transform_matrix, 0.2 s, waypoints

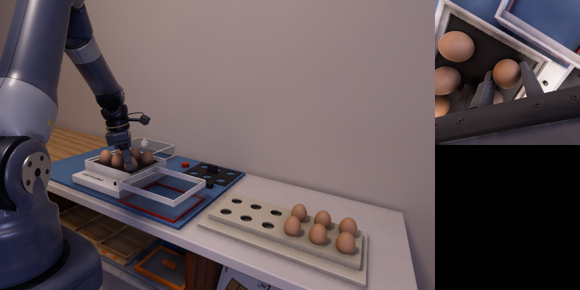R 478 155 86, 15 -15 -98, -70 -71 0, 40. Base. Camera -139 -481 426, 85 44 -29, 48 -88 6
matrix: 0.694 -0.704 0.150 0.478 -0.687 -0.710 -0.152 0.155 0.213 0.002 -0.977 0.086; gripper: 0.040
base: 0.000 0.000 0.000

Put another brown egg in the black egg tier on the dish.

matrix: 0.693 -0.705 0.150 0.478 -0.689 -0.709 -0.150 0.155 0.212 0.001 -0.977 0.085; gripper: 0.055
